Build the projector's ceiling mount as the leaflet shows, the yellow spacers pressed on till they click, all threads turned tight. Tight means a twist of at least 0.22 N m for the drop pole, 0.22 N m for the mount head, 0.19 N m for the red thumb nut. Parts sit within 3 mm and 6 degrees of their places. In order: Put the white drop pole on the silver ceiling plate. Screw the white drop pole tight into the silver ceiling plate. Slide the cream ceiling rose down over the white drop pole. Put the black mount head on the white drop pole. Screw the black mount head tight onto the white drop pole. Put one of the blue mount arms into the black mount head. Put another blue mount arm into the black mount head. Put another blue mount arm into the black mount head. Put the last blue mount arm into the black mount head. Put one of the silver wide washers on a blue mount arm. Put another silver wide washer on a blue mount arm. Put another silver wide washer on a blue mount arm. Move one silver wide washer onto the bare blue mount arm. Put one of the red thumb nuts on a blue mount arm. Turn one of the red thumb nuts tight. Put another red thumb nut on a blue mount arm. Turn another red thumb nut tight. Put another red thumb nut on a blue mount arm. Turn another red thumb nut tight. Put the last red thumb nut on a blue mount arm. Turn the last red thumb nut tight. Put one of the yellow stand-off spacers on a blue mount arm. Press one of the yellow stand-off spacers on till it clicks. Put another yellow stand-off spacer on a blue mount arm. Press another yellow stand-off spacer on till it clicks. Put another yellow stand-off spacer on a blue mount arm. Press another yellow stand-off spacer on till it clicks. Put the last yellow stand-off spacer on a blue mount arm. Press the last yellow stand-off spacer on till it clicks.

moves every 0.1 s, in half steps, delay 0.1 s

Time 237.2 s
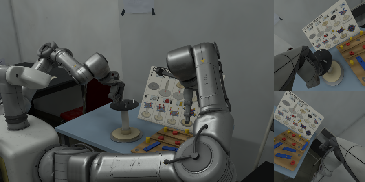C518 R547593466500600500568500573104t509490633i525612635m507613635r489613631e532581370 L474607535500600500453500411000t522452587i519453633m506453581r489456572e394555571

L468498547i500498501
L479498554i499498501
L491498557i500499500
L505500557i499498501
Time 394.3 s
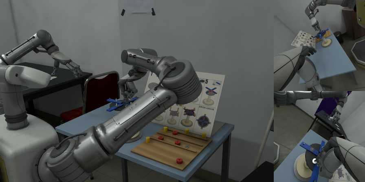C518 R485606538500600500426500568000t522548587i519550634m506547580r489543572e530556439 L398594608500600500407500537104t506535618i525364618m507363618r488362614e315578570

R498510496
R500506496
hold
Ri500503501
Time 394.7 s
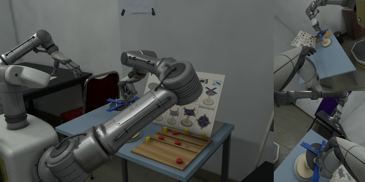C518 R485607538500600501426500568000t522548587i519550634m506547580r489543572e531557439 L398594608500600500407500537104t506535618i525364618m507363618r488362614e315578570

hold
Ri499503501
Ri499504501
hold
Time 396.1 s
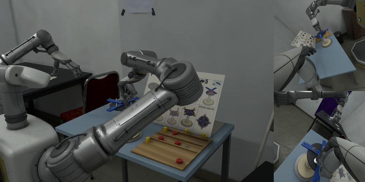C518 R485607537500600500426500568000t523548587i518552635m506547580r489543572e531557438 L398594608500600500407500537104t506535618i525364618m507363618r488362614e315578570

R503510490
R505512484i499503501
R508512481
R508510477i500501500
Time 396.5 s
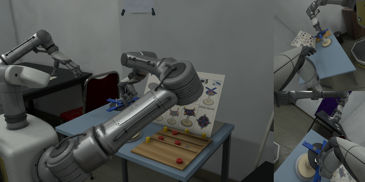C518 R485608536500600501426499568000t523548587i518553635m506547580r489543572e531556437 L398594608500600500407500537104t506535618i525364618m507363618r488362614e315578570

R508510475i500498499
R508510479i500499500
R505510484i501493498
R503506492i501496499
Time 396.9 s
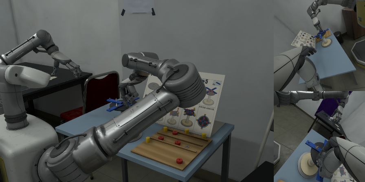C518 R486608532500600501426499568000t523548587i518556636m506547580r489543572e532557433 L398594608500600500407500537104t506535618i525364618m507363618r488362614e315578570

R502494498i500497499
R504478502i500498499
R502464502
R498462498i500501501e489484507
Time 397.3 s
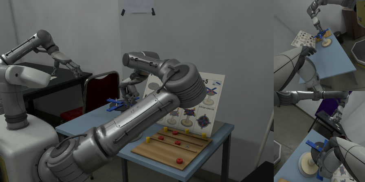C518 R487607532500600500426500568000t523548587i519550634m506547580r489543572e532557433 L398594608500600500407500537104t506535618i525364618m507363618r488362614e315578570

R498474498i500502501
hold
hold
hold
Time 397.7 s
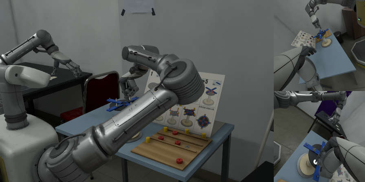C518 R487601532500600500426500568000t523548587i519551634m506547580r489543572e531554433 L398594608500600500407500537104t506535618i525364618m507363618r488362614e315578570

R500498496
hold
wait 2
R500496500500484500500
R498492502500464500500
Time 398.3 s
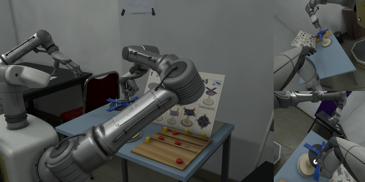C518 R487601532500600500426500568000t523548587i519551634m506547580r489543572e531554433 L398594608500600500407500537104t506535618i525364618m507363618r488362614e315578570

R499492506500438500500
R499494506500418500500e494544590
R497498506498404500500
R495500506498402500500e468538612
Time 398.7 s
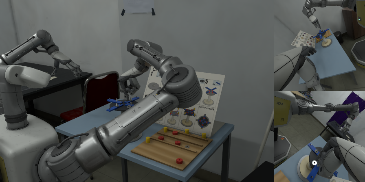C518 R487600534500600501406500534000t523548587i519551634m506547580r489543572e531561444 L398594608500600500407500537104t506535618i525364618m507363618r488362614e315578570

R495502506498406500500
R496504504498418500500
R498510502500444498500e470520562
R500514500500470498500e483510533
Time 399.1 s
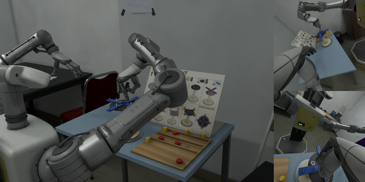C518 R486601535499600500405499469000t523548587i519551634m506547580r489543572e525569464 L398594608500600500407500537104t506535618i525364618m507363618r488362614e315578570

R500510496
R500504496
hold
hold
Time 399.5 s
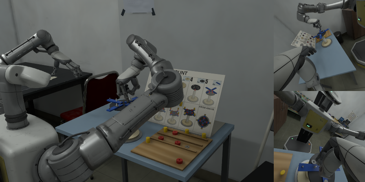C518 R486603535500600500410500457000t523548587i519551634m506547580r489543572e523570467 L398594608500600500407500537104t506535618i525364618m507363618r488362614e315577570

hold
hold
hold
R500508498
R502518500500498500500
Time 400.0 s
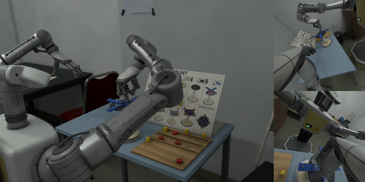C518 R486603536500600500410500457000t523548587i519551634m506547580r489543572e524570468 L398594608500600500407500537104t506535618i525364618m507363618r488362614e315577570

R502524500
R500520498500500500500
R500516496
R500510496
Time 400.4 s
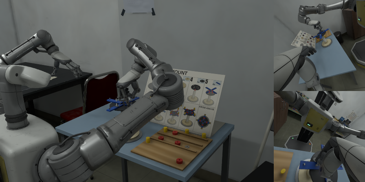C518 R486608536500600500410500457000t523548587i519551634m506547580r489543572e524572468 L398594608500600500407500537104t506535618i525364618m507363618r488362614e315577570

hold
R502508498i499502500
Ri499502501
Ri499501500
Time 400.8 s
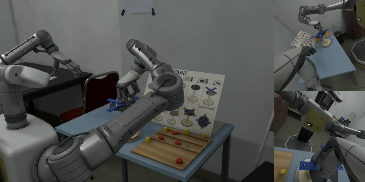C518 R486608536500600500410500457000t523548587i519551634m506547580r489543572e525573468 L398594608500600500407500537104t506535618i525364618m507363618r488362614e315577570

Ri499503501
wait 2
R504504498i499503501
R504500500
R506502503i499503501
R506504503
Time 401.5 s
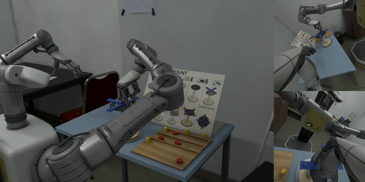C518 R486607536500600500410500457000t523548587i518553635m506547580r489543572e524573468 L398594608500600500407500537104t506535618i525364618m507363618r488362614e315578570

R504506500
R504510500
Ri500499500
R502512500i500499499
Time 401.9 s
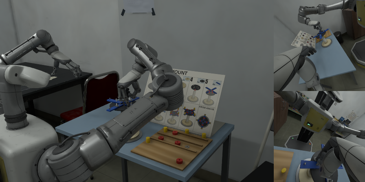C518 R487607536500600500410500456000t523548587i518554635m506547580r489543572e524573468 L398594607500600500407500537104t506535618i525364618m507363618r488362614e315577570

R505512494i500498499
R507510489i500498499e505498492
R509510485i500501500
R510510483
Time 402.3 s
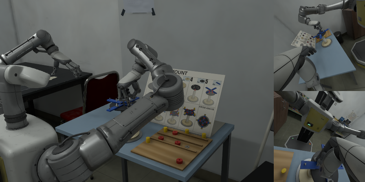C518 R487608536500600500410500456000t522548587i519551634m506547580r489543572e525573468 L398594608500600500407500537104t506535618i525364618m507363618r488362614e315578570

R509508487i500502500
R505506492
R499496494
R495484492
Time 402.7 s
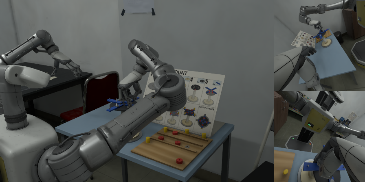C518 R488608534500600500410500457000t522548587i519551634m506547580r489543572e526572465 L398594608500600500407500537104t506535618i525364618m507363618r488362614e315578570

R495470492i499502501
R497462494
R498474496
hold
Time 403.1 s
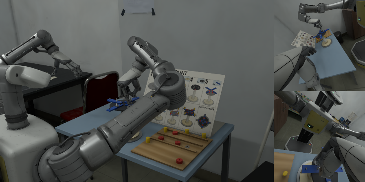C518 R487603533500600500410500457000t522548587i519552634m506547580r489543572e525570465 L398594608500600500407500537104t506535618i525364618m507363618r488362614e315578570

hold
hold
hold
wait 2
R500492498500516500500
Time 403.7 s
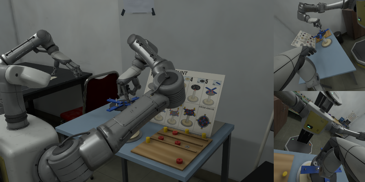C518 R487602533500600500410500457000t523548587i518552635m506547580r489543572e525570465 L398594608500600500407500537104t506535618i525364618m507363618r488362614e315578570

R500488498500534500500e510488473
R500484496500560500500e520478450
R502486496502580500500e526472428
R502488500502594500500e525468418
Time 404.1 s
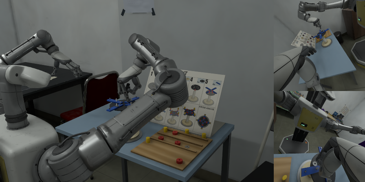C518 R487600533501600499402500479000t523548587i518552635m506547580r489543572e527567460 L398594608500600500407500537104t506535618i525364618m507363618r488362614e315577570

R501492506502598500500e517464415
R499498508502594502500e509460422
R499504508504582502500e502460434
R500510504504558500500
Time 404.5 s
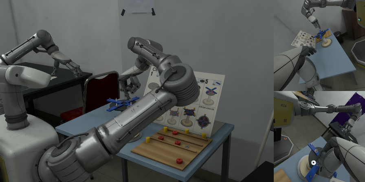C518 R487599535501600499410501544000t523548587i518552635m506547580r489543572e530559443 L398594608500600500407500537104t506535618i525364618m507363618r488362614e315578570

R500516498502532500500
R500512498502514500500
R500504498
hold
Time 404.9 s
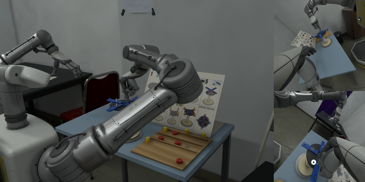C518 R487602535500600500426500568000t523548587i518552635m506547580r489543572e530555436 L398594608500600500407500537104t506535618i525364618m507363618r488362614e315577570

hold
hold
hold
hold
R500510496
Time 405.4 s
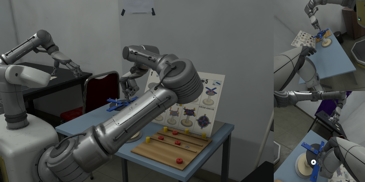C518 R487602535500600500426500567000t523548587i518552635m506547580r489543572e530555436 L398594608500600500407500537104t506535618i525364618m507363618r488362614e315577570

R500520498
R500524498
R500520498
R500514496
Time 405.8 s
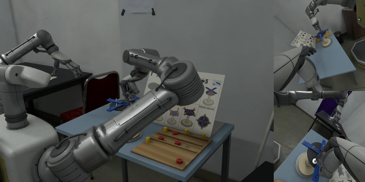C518 R487606536500600500426500567000t523548587i518552635m506547580r489543572e531556436 L398594608500600500407500537104t506535618i525364618m507363618r488362614e315577570

R500510496
R500508496
Ri500501500
Ri500501500
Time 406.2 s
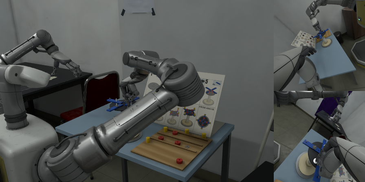C518 R487607535500600501426500567000t523548587i519550634m506547580r489543572e532557436 L398594608500600500407500537104t506535618i525364618m507363618r488362614e315577570

Ri500502501
Ri499503501
Ri499503501
hold
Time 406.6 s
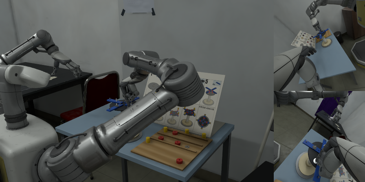C518 R487607535500600500426500567000t522548587i519549634m506547580r489543572e532557436 L398594608500600500407500537104t506535618i525364618m507363618r488362614e315577570

hold
R502500496
R503496494
R501498492i499504501
R499500492i499504501
R499502494i499503501
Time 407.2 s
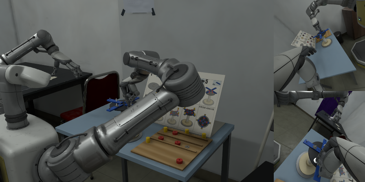C518 R487607535500600500426500567000t522547587i519550634m506547580r489543572e532557436 L398594608500600500407500537104t506535618i525364618m507363618r488362614e315577570

R500504496
R500506496
hold
R501508492
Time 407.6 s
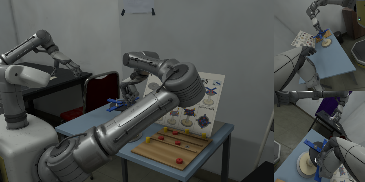C518 R487608534500600500426500567000t522548587i519551634m506547580r489543572e532557435 L398594608500600500407500537104t506535618i525364618m507363618r488362614e315577570

R501510488e501500494
R501510484e501498492
R502512482
R501512484
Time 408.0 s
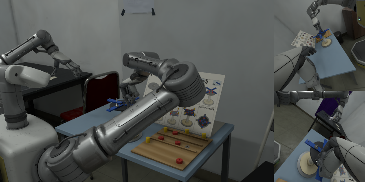C518 R487608533500600501426499568000t523548587i518554635m506547580r489543572e532557434 L398594608500600500407500537104t506535618i525364618m507363618r488362614e315577570

R501508490
R502496498i501497499
R504480504i500497499
R502466504
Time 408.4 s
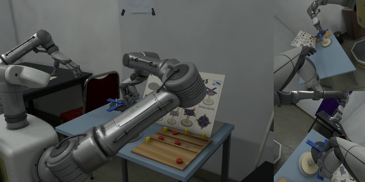C518 R487607532500600500426500567000t523548587i519551634m506547580r489543572e532557433 L398594608500600500407500537104t506535618i525364618m507363618r488362614e315577570

R498462498i500501500
R498472496
hold
hold
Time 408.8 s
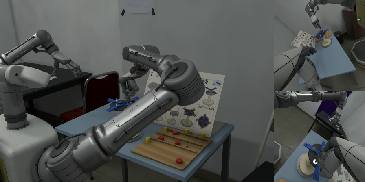C518 R487601533500600500426500567000t522547587i519549634m506547580r489543572e531555433 L398594608500600500407500537104t506535618i525364618m507363618r488362614e315577570

Ri500502501
hold
hold
hold
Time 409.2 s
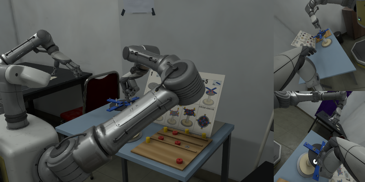C518 R487601533500600500426500567000t522548587i519551634m506547580r489543572e531555433 L398594608500600500407500537104t506535618i525364618m507363618r488362614e315577570

Rt500500502i499504501
Rt498498519i497518504
Rt493481541i497540504
Rt489457543i498551500
Rt489448524i500542496
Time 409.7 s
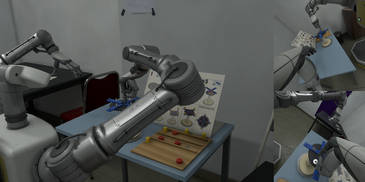C518 R487601533500600500426500567010t518538620i516579639m506547580r489543572e531555433 L398594608500600500407500537104t506535618i525364618m507363618r488362614e315577570

Rt494465505
Rt497482497
hold
hold
